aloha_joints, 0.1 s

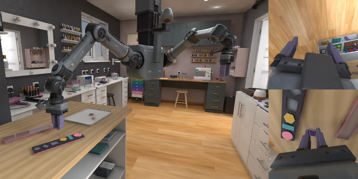R joints -14 122 -86 87 13 34 -17, 54 -779 54, 0 0 -100, -89 -45 0, 21. L joints 128 -6 -133 57 -74 56 145, 592 49 311, 0 0 -100, 0 -100 0, 94. Torso joints 558. Base. Camera 865 -1084 401, -67 72 -19, 73 68 2
[2.234, -0.100, -2.319, 0.990, -1.299, 0.981, 2.535, 1.00, -0.249, 2.135, -1.501, 1.525, 0.230, 0.593, -0.305, 0.22, 0.558, 0.000, 0.000, 0.000]

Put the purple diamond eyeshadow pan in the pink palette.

[2.234, -0.099, -2.319, 0.990, -1.298, 0.981, 2.535, 1.00, -0.323, 2.072, -1.395, 1.354, 0.217, 0.689, -0.405, 0.19, 0.558, 0.000, 0.000, 0.000]
